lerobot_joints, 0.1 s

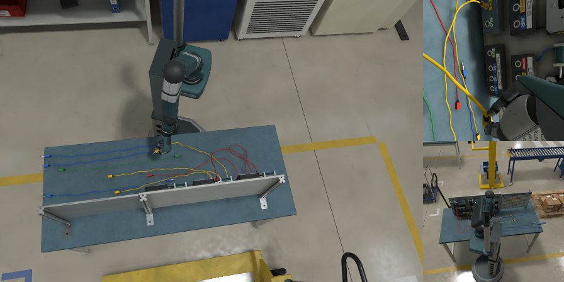R joints 98 38 140 -37 -62, -20 -407 1109, -57 -21 -80, 61 -76 -23, 0, tips 8 36 124, 17 56 125, 7 45 63. Torso joints 936. Base. Camera 219 -981 2802, 2 38 -92, 97 21 11
{"j1.pos": 98.0, "j2.pos": 38.2, "j3.pos": 139.6, "j4.pos": -36.8, "j5.pos": -62.2, "grip.pos": 0, "thumb_x.pos": 7.7, "thumb_y.pos": 36.1, "thumb_z.pos": 123.5, "index_x.pos": 16.9, "index_y.pos": 55.9, "index_z.pos": 125.2, "middle_x.pos": 6.5, "middle_y.pos": 45.0, "middle_z.pos": 63.0, "t1.pos": 936.1, "forward.pos": 0.0, "left.pos": 0.0, "turn_left.pos": 0.0}

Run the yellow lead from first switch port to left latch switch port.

{"j1.pos": 93.7, "j2.pos": 28.1, "j3.pos": 141.9, "j4.pos": -24.0, "j5.pos": -62.7, "grip.pos": 0, "thumb_x.pos": 21.9, "thumb_y.pos": 71.1, "thumb_z.pos": 106.5, "index_x.pos": 22.4, "index_y.pos": 24.0, "index_z.pos": 107.2, "middle_x.pos": 6.5, "middle_y.pos": 44.5, "middle_z.pos": 63.2, "t1.pos": 936.0, "forward.pos": 0.0, "left.pos": 0.0, "turn_left.pos": 0.0}
